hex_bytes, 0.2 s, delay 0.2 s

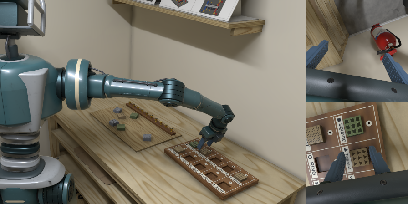R 271 747 1232, -23 91 34, 83 0 56, 48. L -622 316 1311, 0 100 0, -100 0 -7, 110. Base. Camera 1688, 2 41 91, 100 -5 0

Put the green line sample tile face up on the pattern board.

A347B389C8577FA7398A4800800800800800800000800800800
